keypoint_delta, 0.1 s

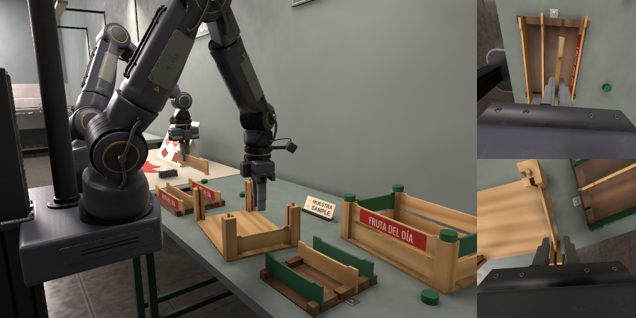R 45 288 831, 0 100 0, 27 0 -96, 24. L -219 256 1319, 1 100 0, 85 -1 52, 5. Base. Camera 433, -1 20 98, 100 3 0

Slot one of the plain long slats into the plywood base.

R511500468511501501488501498 L521487442495500497503499503 B500500500
